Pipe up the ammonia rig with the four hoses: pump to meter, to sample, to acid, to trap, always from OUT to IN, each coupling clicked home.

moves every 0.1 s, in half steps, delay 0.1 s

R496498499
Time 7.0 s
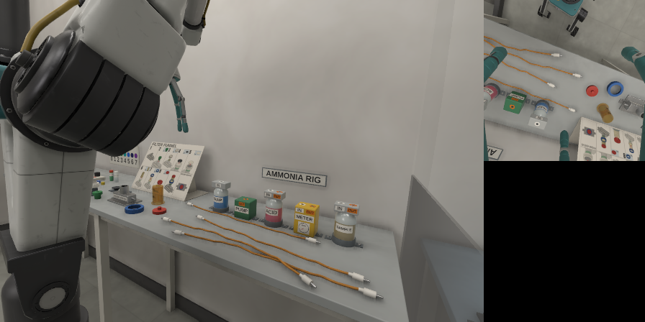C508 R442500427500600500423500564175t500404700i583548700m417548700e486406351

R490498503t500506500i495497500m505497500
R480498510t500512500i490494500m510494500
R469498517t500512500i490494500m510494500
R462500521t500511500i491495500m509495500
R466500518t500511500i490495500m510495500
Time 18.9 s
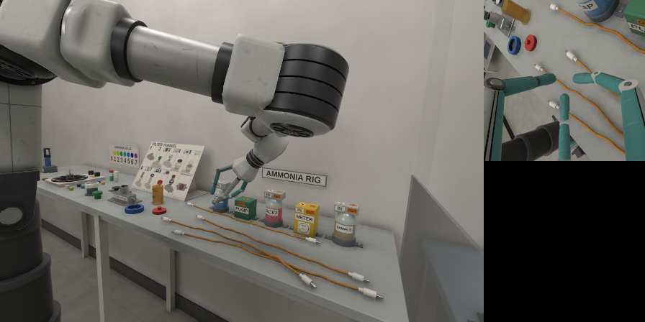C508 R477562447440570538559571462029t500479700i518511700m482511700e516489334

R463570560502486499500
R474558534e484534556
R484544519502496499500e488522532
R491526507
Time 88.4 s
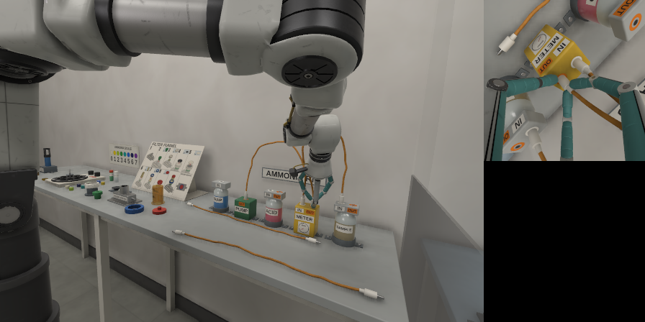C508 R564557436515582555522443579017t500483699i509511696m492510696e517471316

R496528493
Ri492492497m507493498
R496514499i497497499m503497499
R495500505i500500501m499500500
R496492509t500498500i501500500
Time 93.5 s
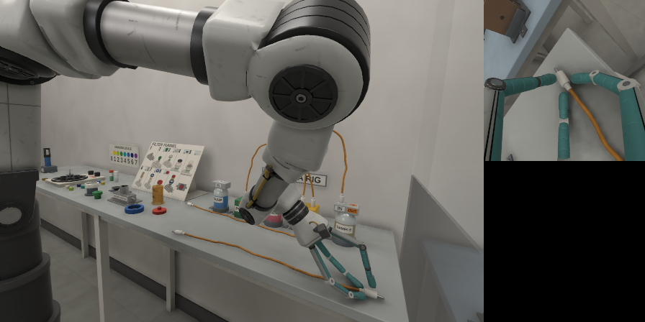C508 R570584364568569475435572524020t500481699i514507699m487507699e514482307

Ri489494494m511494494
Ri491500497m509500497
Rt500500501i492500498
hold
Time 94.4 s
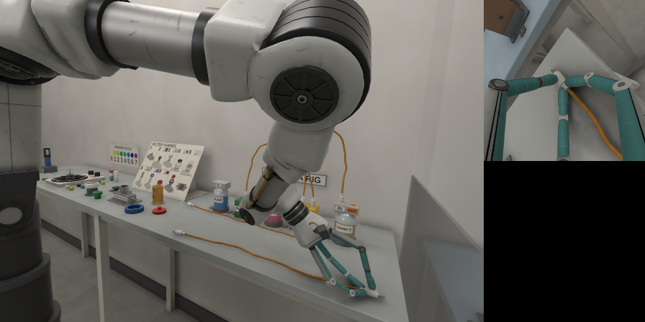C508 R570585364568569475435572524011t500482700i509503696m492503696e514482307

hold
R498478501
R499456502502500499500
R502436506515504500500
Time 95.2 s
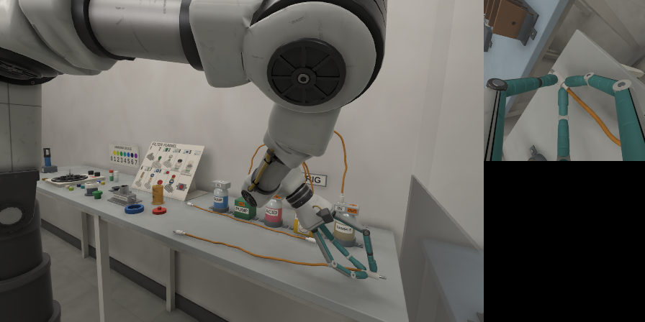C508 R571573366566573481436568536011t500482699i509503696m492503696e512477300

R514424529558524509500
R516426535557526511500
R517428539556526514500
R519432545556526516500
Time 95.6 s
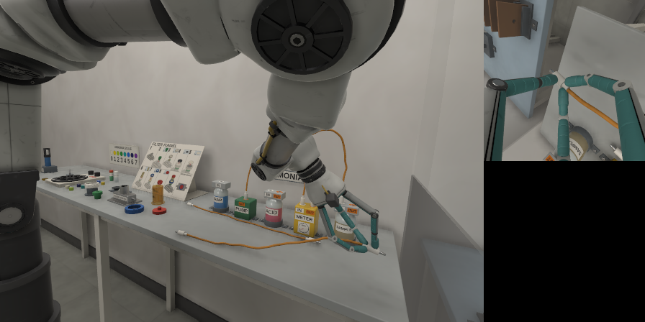C508 R574561372562579498441548566011t500482699i509503696m492503696e508473290

R522434548554526516500
R522438550553528519500
R523440552551528521500
R523446554553528525500
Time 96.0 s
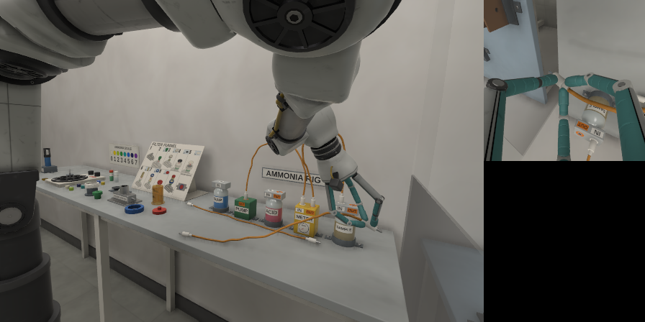C508 R577550381555582515451517585011t500482699i509502696m492503696e507470286

R523450554551528527500
R523454554550528530500
R524460556548528530500
R524466558546528533500e515490523
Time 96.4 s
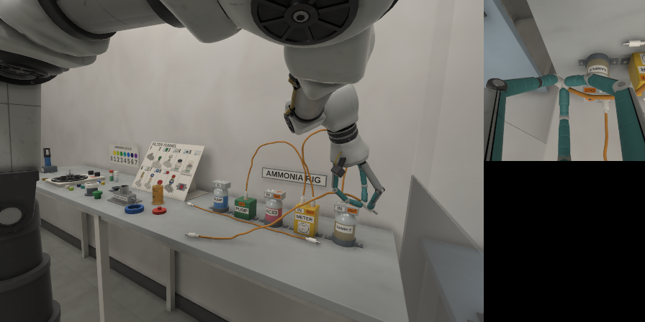C508 R581542391546583532466483593011t500482699i509502696m493504696e507469287

R522470558545528535500
R522474556544528538500
R521482554542528538500
R521488552540526541500
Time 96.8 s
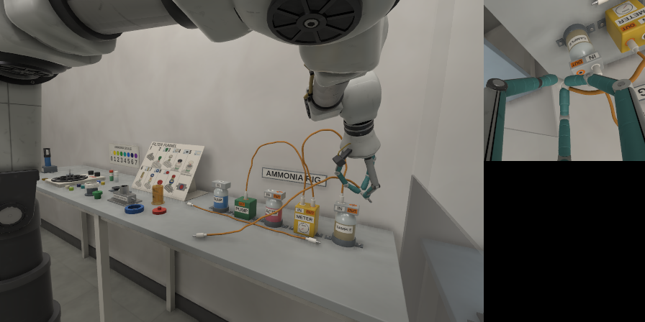C508 R585537402535581547488454588011t500482699i509501696m493504696e509468291

R520496550539526543500
R517502547538524546500
R516508543534524547500
R512512536528520540500
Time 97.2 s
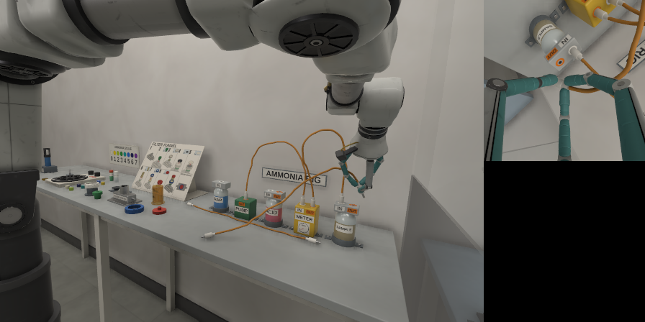C508 R588536412523576561516435574011t500482699i509501696m493505696e512468298

R509516531522516533500
R506520528514510521500
R503524524
R499518519
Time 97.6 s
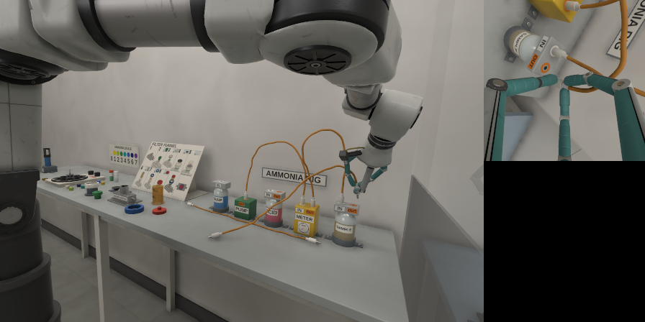C508 R591539419515570570538431562011t500482699i509501696m493505696e514470304

hold
hold
hold
hold
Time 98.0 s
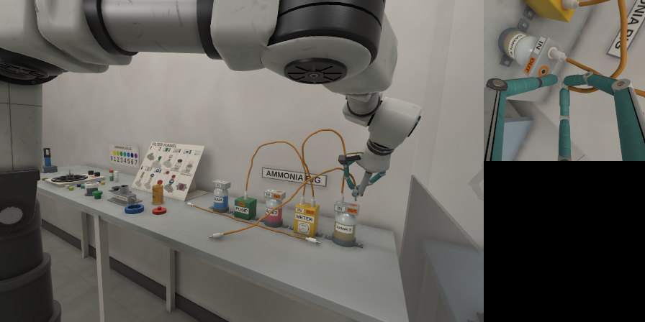C508 R591541421514570570539431561011t500482699i509501696m493505696e515471307

hold
hold
R496496499499504504500e503492510
R496498501498508509500e504494513
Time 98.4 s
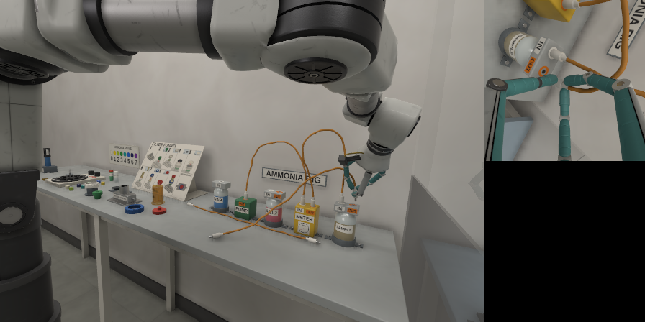C508 R591541421514570570539431561011t500482699i509501696m493505696e515471307

R496498501499510513500
R494500502500510515500
R494500500500512515500
R496500501500512515500
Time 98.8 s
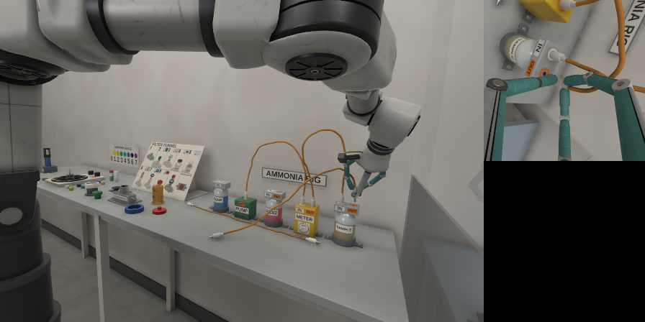C508 R591542421513571569546434559011t500482699i509501696m493505696e515470308

R496502501498512515500
R496502501499510513500
R496502501498508509500
R494502500
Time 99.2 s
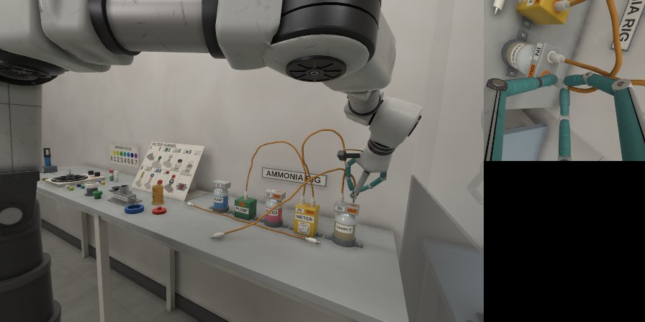C508 R591543421511572568556438556011t500482699i509501696m493505696e516470310

hold
hold
hold
hold
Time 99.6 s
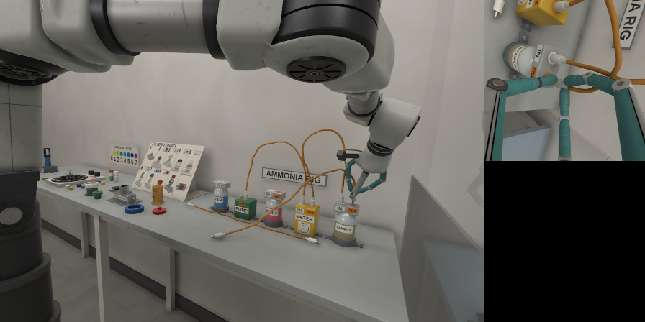C508 R591544421511573568558440555011t500482699i509501696m493505696e516470310

R496498499
R493500498
R493502498
R494502500
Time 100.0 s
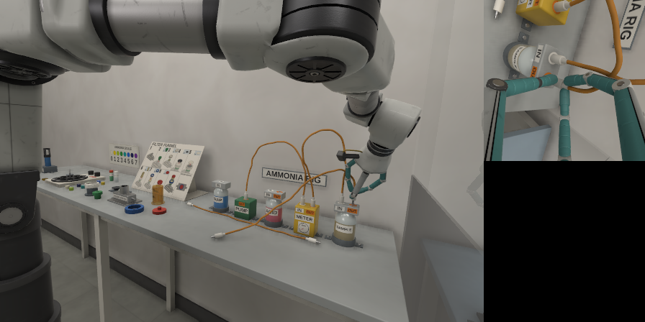C508 R591544421511573568558440555011t500482699i509501696m493505696e516470310

R496502501
R499504502
R498506501
R496510499
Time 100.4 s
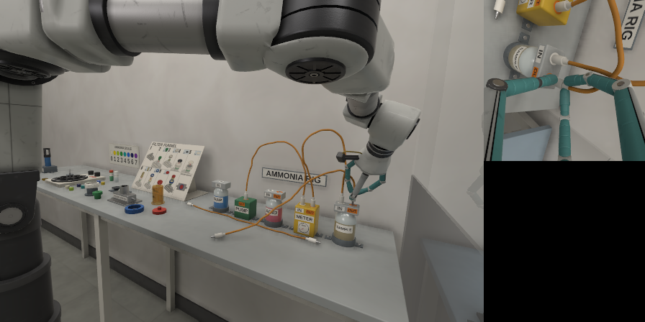C508 R591545421512573568558440555011t500482699i509501696m493505696e516471310

hold
hold
hold
hold
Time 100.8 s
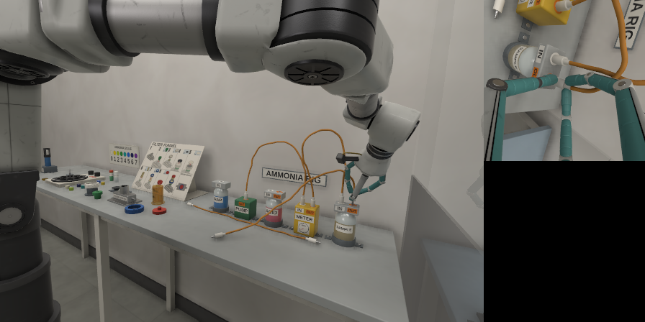C508 R591545421512572568558439555012t500482699i510502696m494507696e516471310

hold
hold
R495498497
R495492497
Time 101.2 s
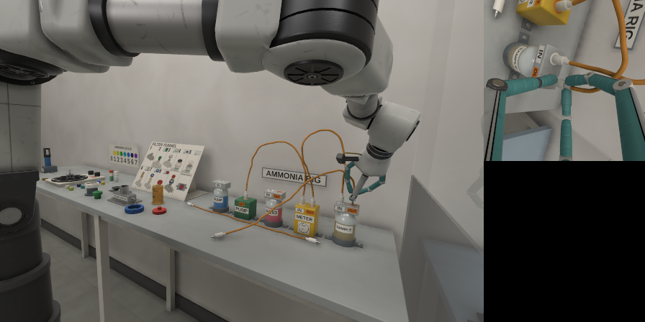C508 R591545421512572568558439555012t500482699i510502696m494507696e516471310

R495488497
R496486499
hold
R496488499
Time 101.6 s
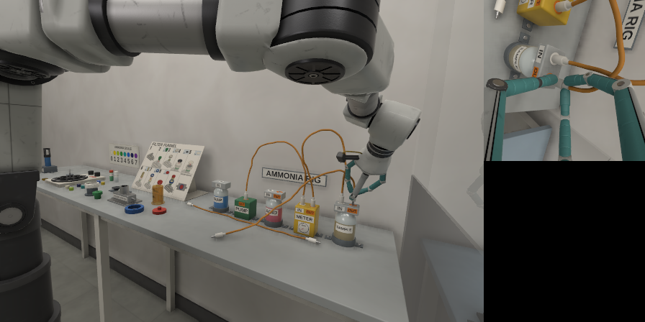C508 R591545421511573568558440555011t500482699i509500696m493505696e516471310

R496492499
hold
hold
R496498499506500498500
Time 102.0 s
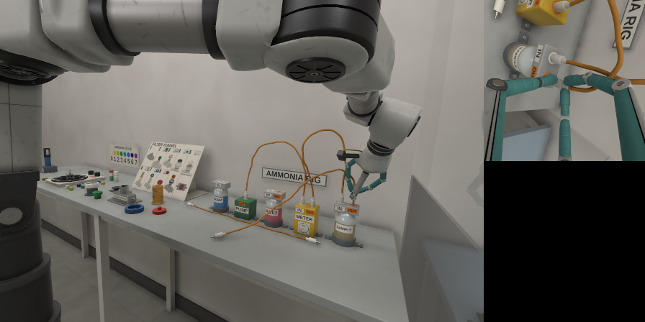C508 R591544421511573568558440555011t500482699i509500696m493505696e516470310

R496498499510500497500
R495500497513500496500
R495500497513500496500
hold
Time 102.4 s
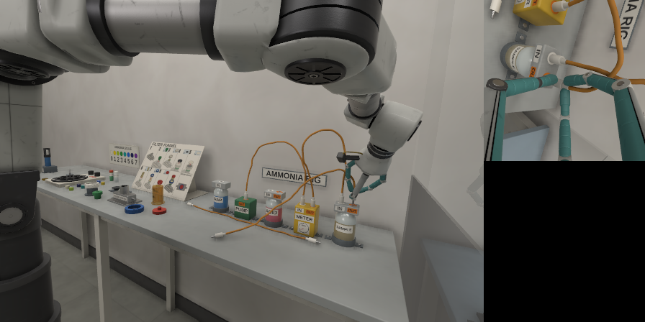C508 R591544421512570571557437552011t500482699i509500696m493505696e515471308

R495500497
hold
hold
hold
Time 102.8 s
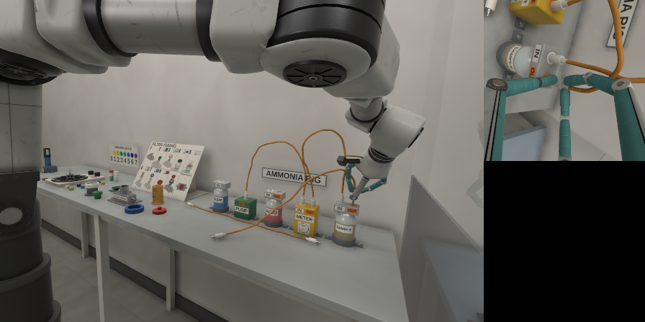C508 R591544421513567573556434550011t500482699i509500696m493505696e515472307

hold
hold
R496496501
hold
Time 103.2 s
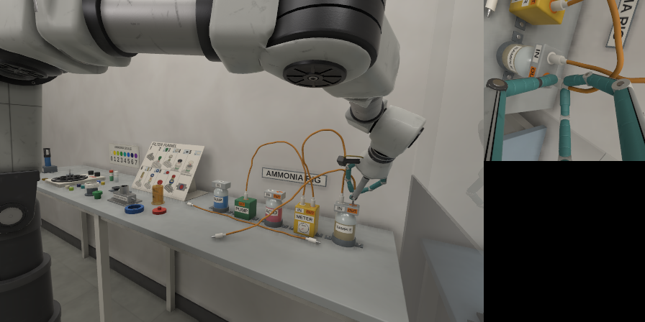C508 R591544421513567573556434550011t500482699i509500696m493505696e515472307

hold
R496498499
R498500499
R498502499
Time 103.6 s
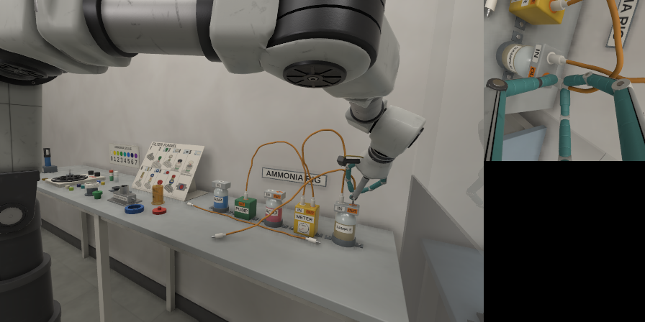C508 R591544421513567573556434550011t500482699i509500696m493505696e515472307

hold
R496502499
R496504499
R496508499
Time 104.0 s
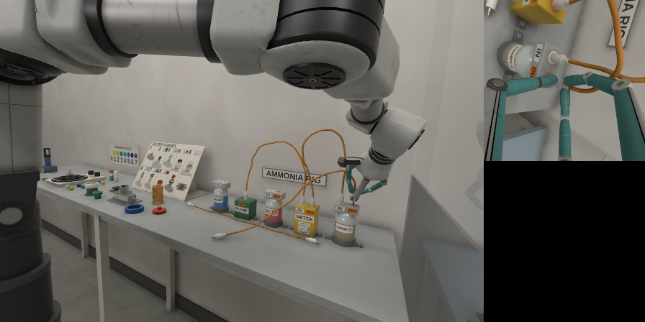C508 R591545421513567573556434550011t500482699i509500696m493505696e515473307

hold
R494506500
hold
hold
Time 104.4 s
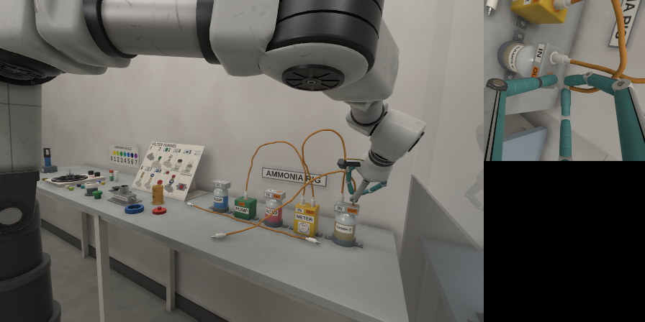C508 R591546421513566574556434550012t500482699i509501696m494506696e515473307

hold
hold
hold
hold
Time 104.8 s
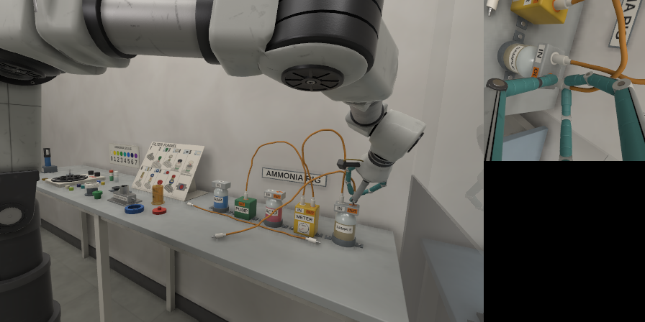C508 R591546421513566574556434550012t500482699i509501696m494507696e515473307

R497506497
R496512495
R498520492
R497526490
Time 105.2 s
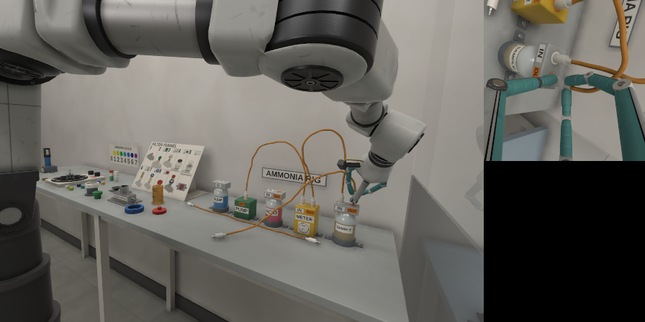C508 R591547421513566574556434549012t500482699i510502696m494508696e515473307

R497530490
R497530490
R497534490
R497536490i487495496m503490498
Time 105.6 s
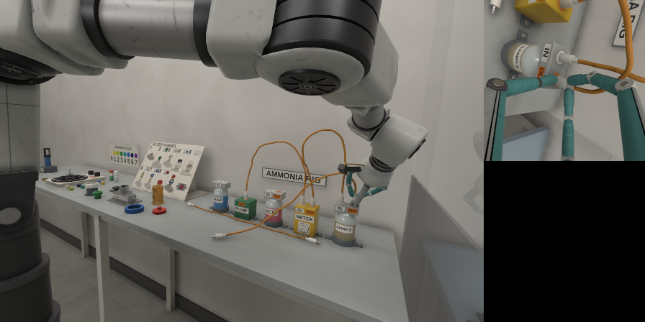C508 R591549420513565574556433549016t500482699i513506697m497511695e515475307

R497538490i486495496m503490498
R497538490m503489498
Ri487494497e503506512
Rt500499501
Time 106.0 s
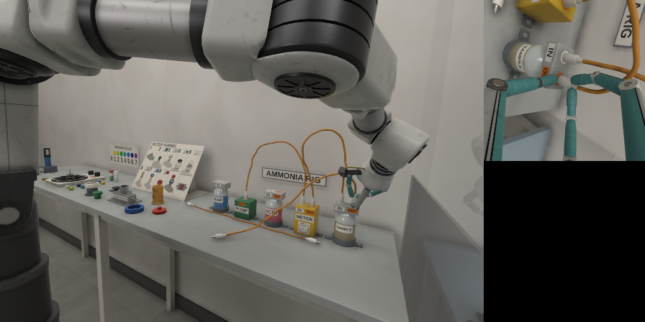C508 R591550419514565575556432548020t500483699i515509697m499514695e515476307

hold
hold
hold
R497510503t500496501i488494497m503492498
